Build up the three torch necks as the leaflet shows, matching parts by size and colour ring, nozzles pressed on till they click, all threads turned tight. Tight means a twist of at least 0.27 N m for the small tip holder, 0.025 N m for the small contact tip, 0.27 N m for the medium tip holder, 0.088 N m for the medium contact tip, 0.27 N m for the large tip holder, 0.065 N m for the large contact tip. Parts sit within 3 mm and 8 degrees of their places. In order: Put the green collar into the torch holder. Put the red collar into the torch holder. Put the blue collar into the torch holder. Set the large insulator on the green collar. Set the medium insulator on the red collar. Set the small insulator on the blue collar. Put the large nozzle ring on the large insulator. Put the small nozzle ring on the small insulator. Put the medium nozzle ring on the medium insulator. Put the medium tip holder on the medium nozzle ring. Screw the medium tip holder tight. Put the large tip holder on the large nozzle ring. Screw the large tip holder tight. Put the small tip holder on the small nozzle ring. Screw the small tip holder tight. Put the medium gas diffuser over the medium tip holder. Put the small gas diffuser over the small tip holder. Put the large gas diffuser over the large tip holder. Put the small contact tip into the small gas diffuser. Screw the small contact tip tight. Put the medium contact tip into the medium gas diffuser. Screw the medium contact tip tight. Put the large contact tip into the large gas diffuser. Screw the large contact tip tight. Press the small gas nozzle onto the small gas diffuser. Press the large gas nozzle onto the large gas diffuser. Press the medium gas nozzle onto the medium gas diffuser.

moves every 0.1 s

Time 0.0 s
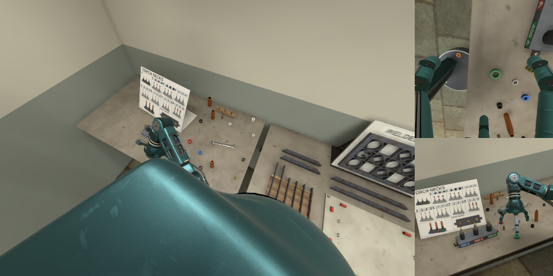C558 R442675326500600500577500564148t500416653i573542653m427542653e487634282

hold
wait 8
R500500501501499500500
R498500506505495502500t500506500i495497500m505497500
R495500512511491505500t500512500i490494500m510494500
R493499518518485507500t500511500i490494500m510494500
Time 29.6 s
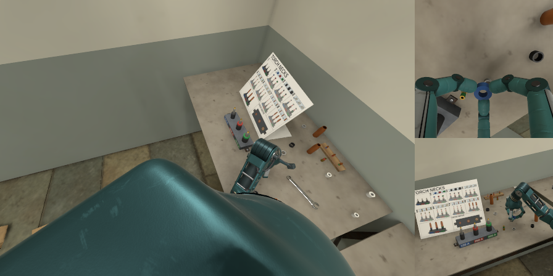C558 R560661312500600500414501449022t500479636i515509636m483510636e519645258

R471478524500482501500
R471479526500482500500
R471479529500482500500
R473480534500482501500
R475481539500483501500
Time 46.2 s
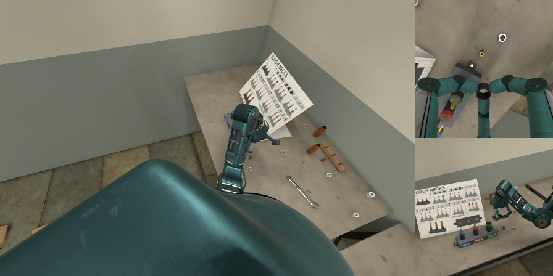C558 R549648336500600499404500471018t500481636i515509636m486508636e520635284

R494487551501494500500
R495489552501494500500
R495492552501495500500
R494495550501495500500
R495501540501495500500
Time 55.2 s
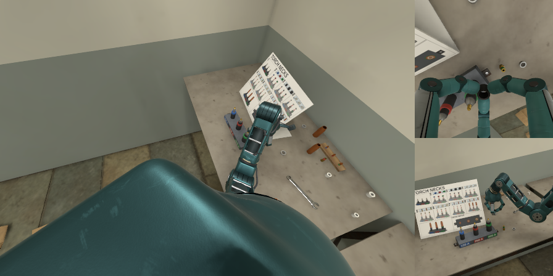C558 R561647343501600499430500429015t500484636i513508636m487508636e529633285

R477490547501486500500
R477491547501487500500
R477492548501488500500
R478493548501489500500
R479494548501490500500
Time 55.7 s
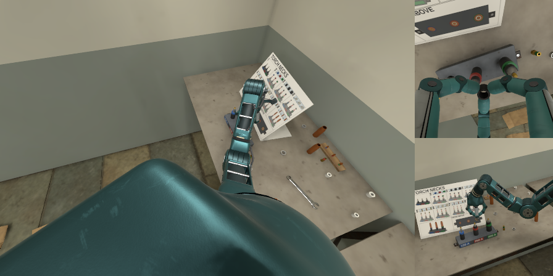C558 R549642369501600499449500414015t500484636i513508636m487508636e525621301

R479497548501491500500
R480501548501491500500
R483506539501493500500
R490512525501496500500
R495512513501498500500
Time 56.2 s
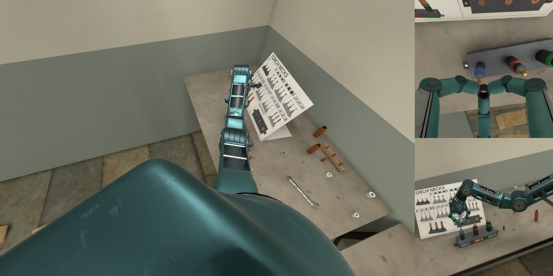C559 R539644391501600499462499408015t500484636i513508636m487508636e522607313

hold
hold
hold
R501501500501500500500
hold
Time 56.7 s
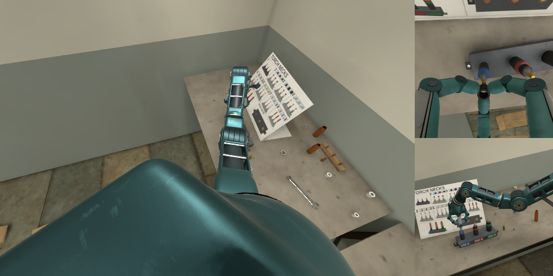C558 R539645392501600500462500407015t500484636i513508636m487508636e521607313

hold
hold
R500508499i498497498m502498498
R499518499i498497498m502498498
R499525500i498497499m502497499
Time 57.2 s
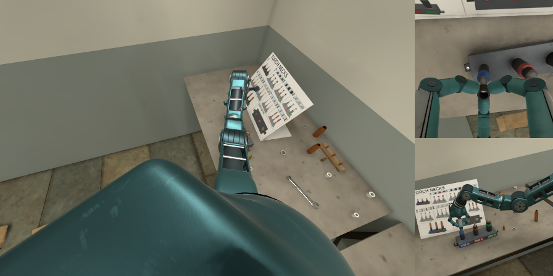C558 R539651392501600500462501407015t500484636i513508636m487508636e521608312

R500526500i499498499m501498499
R500520500t500501500i500499500m501499500
R500512500500500500500t500499500i501500500m499500500
R500506500t500498500
Rt500497500i502501500m498501500
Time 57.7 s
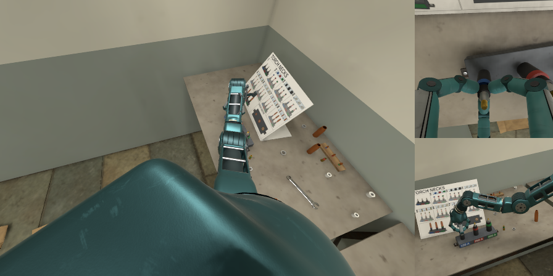C558 R539658392501600500462500407017t500482636i514508636m486508636e521610311

Rt500497500i502501500m498501500
Rt500496500i505503500m495503500
hold
hold
R500489499
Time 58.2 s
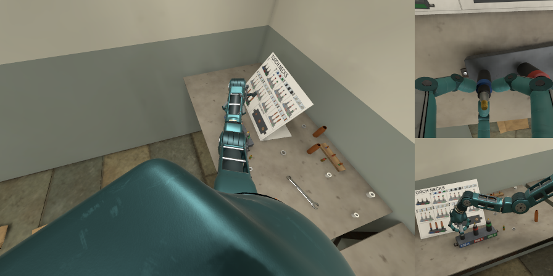C558 R539658392501600500462500407028t500478636i519511636m481511636e521610311

R501478499t500499501
R505468495500502500500
R510464487500504500500t500497500i502501500m498501500
R519471475500508501500t500495500i504503500m496503500
R526481464499511501500
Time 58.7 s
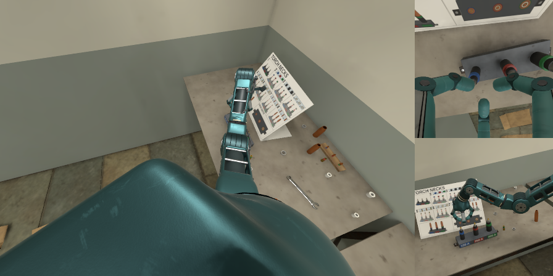C558 R545643384500600501454501411035t500474636i522513636m478513636e523611310

R530490459499513500500
R532496458499514500500
R532500458499514500500
R533500459499514500500
R536501461499515500500
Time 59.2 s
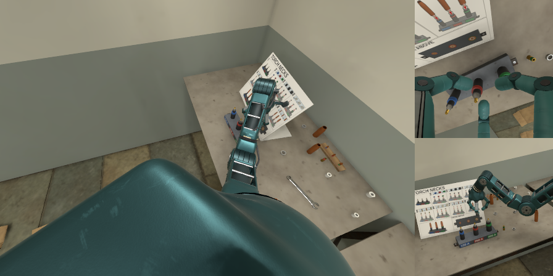C558 R560640364500600501435501424038t500472636i524514636m476514636e530621299

R538501463499515500500
R540501465499516500500
R541500468499516500500
R543500472499516500500
R544503475499517500500
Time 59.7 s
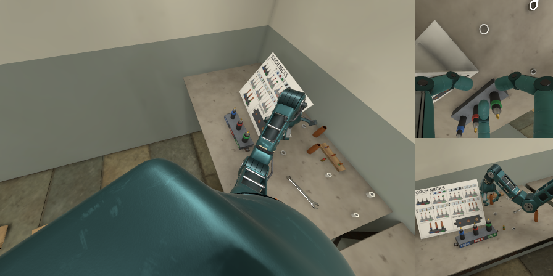C558 R582641346500600500416500446038t500472636i524514636m476514636e540624292

R543512478499516500500
R539523480500514500500
R531535485500511499500
R522544489500508499500
R513548493500505499500
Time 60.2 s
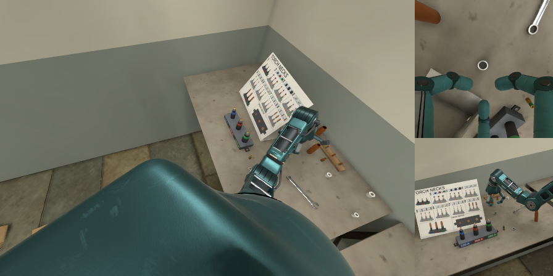C558 R601658336499600500405499469038t500472636i524514636m476514636e546626285

R507547497500503499500
R503538499
R501526499
R500513500
hold
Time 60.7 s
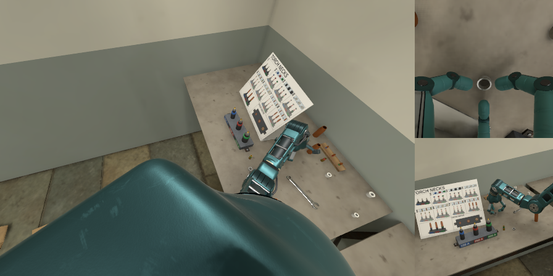C558 R603673335500600500405500470038t500472636i524514636m476514636e544629281

hold
hold
R499507500
R499514500t500504500i498499500m502499500
R500514499t500506500i496498500m504498500
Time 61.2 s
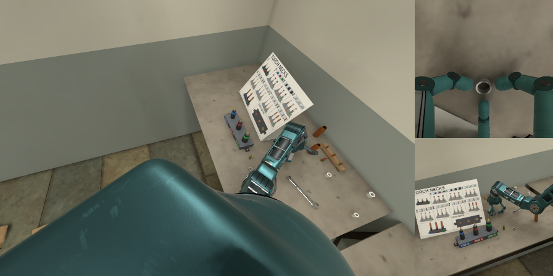C558 R602676335500600500405500470038t500473636i524514636m476514636e543630281

R500510500t500506500
R500505500t500504500i496498500m504498500
Ri496498500m504498500
Rt500502500i496498500m504498500
Rt500503500i496498500m504498500
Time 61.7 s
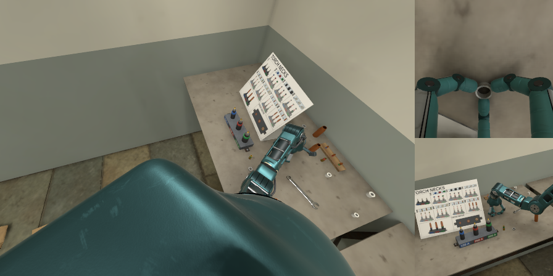C558 R602678335500600500405500470024t500480636i518510637m483510636e543630280

Rt500504500i496498500m504498500
R499493500t500499499i499499499m501499499
R496483501t500501498i496498497m504498497
R485474505500497500500
R473468509500494500500t500503498i495497497m505497497
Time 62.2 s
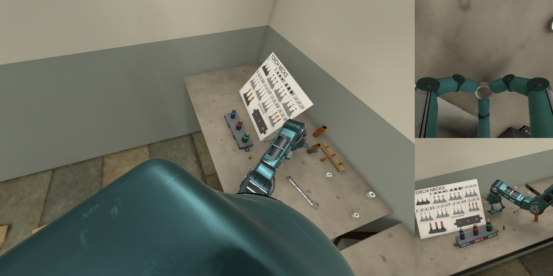C558 R599672336500600500405500469022t500480636i516509636m484509636e542630281

R463467512500491500500t500503499m504498498
R458469513500490501500
R456472513499490501500
R456473514499490501500
R456473514500490501500
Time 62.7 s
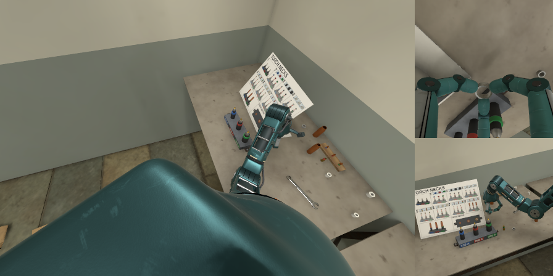C558 R578655343500600500412500452021t500481636i516509636m484509636e534631285

R455474515500490500500
R454477515499490500500
R455481514499490501500
R464490511500492501500
R476501508500494501500
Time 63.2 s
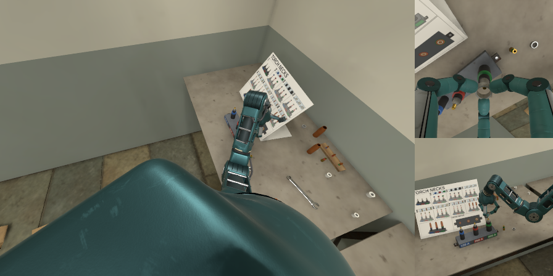C558 R553645351501600500422501437021t500481636i516509636m484509636e525630291

R488505503
hold
R500500500
hold
hold
R500505500
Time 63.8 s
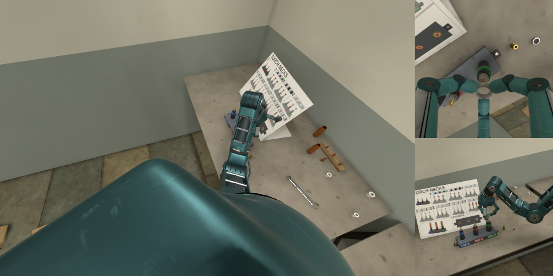C558 R551646351500600500423500436021t500481636i516509636m484509636e524630291

R500512500501500499500
R500517500
R500519500i497498499
R500515500t500501499i499499499m501499499
R500510500t500499500i500500499m499500500
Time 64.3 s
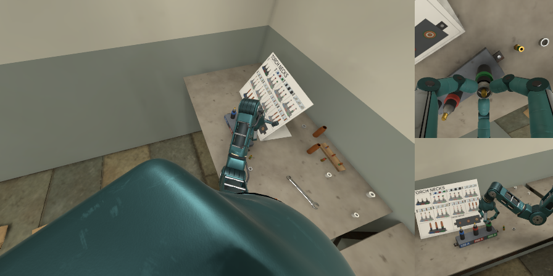C558 R551654351501600500424501436021t500481636i516509636m484509636e522633287

R500505500i501500500
Rt500498500i501501500m499501500
Rt500497500i502501500m498501500
Rt500495500i504503500m496503500
Ri505503500m495503500
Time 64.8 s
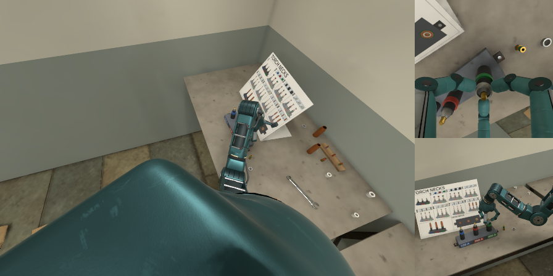C558 R551655351501600501423501436028t500477636i519511636m481511636e522633287

Rt500497500
R500499500
R500491500
R500482498t500502500i499499500m501499500
R501483487500502500500t500503499i497499499m502499499
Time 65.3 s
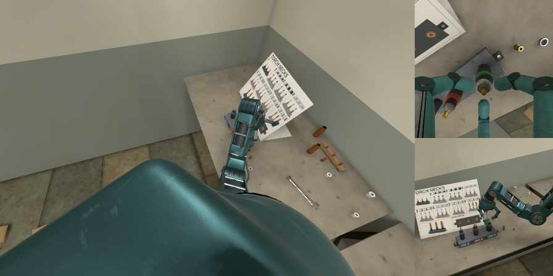C558 R551651351501600501423501436035t500474636i523513636m477513636e523632288

R502492472500504500500t500502500i499500500m501500500
R504504458500505501500t500502499i497498498m503498498
R505514451500506501500t500505498i492496496m508495496
R504521450499507500500t500499500i499500500m501500500
R504526452499507500500t500498501i502501502m498501502
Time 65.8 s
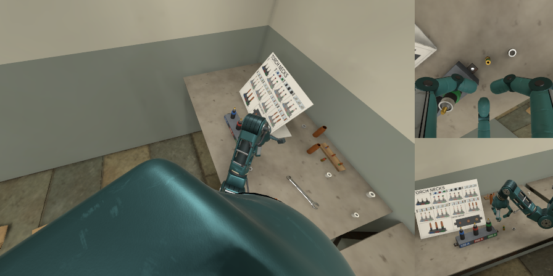C558 R553654330500600501417501444023t500479635i517510634m483510634e521641273

R503531457499506500500t500497502
R503536463499505500500
R502534475499503500500
R501527487
R500516496500501500500
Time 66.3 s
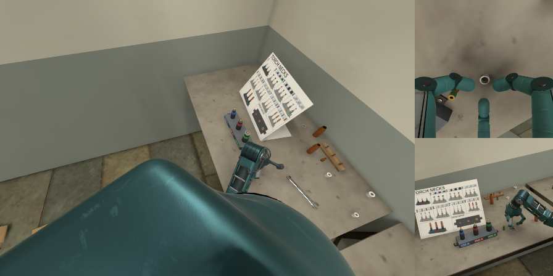C558 R554670313500600500413500450031t500476637i520512636m479512636e515647253

hold
hold
hold
R500507500
R500514500t500504500i498499500m502499500
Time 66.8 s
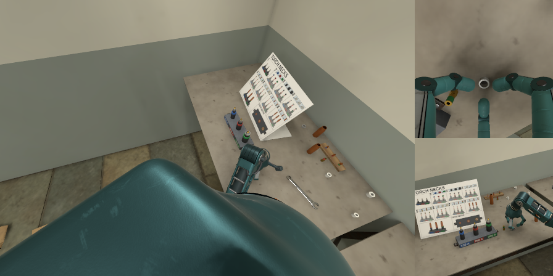C558 R554674313500600500413500451031t500476637i520512636m479512636e514647251

R500514500t500506500i496498500m504498500
R500510500
R500505500t500504500i496498500m504498500
Rt500503500i496498500m504498500
Rt500503500i496498500m504498500
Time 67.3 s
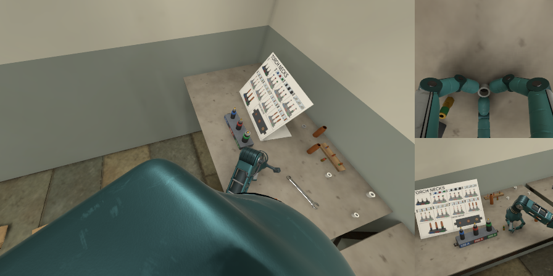C558 R554678313500600500413500451019t500483637i516509636m484509636e513647249

Rt500504500i496498500m504498500
R500499500t500499500i499500500m501500500
R499491501500499500500t500501498i497499498m503499498
R497480503500498500500t500502497i496498496m504498496
R490469509500494500500i496498497m504498497
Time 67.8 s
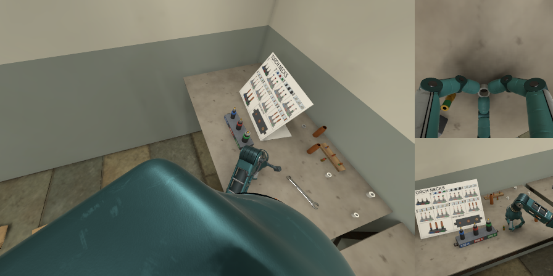C558 R554675313500600500414500450016t500484636i514508636m486508636e514647251

R482462516500489500500t500503499i496498498m504498498
R475460522499486500500
R472462526499484500500
R473466531500484501500
R476469536500485501500
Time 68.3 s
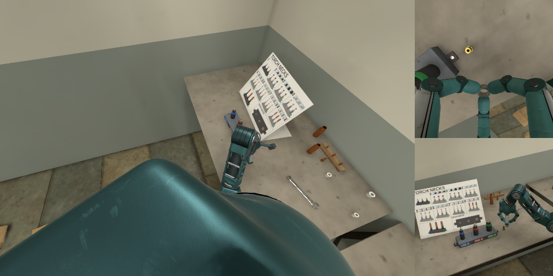C558 R542656324501600500428501431014t500485636i513508636m487508636e516643268

R482473542500487501500
R488479547500490501500
R493484551500493500500
R497488553501494500500
R502491554501496500500
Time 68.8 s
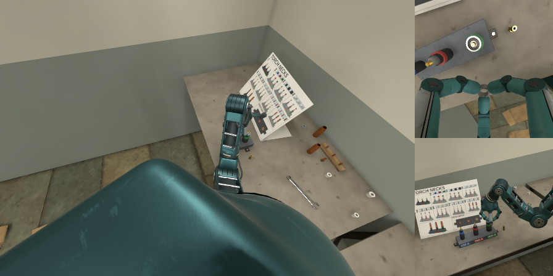C558 R535644349500600499443500418014t500485636i513508636m487508636e517631290

R504494554501497500500
R505496554
R506499554501498500500
R506502553
R506505550502499500500
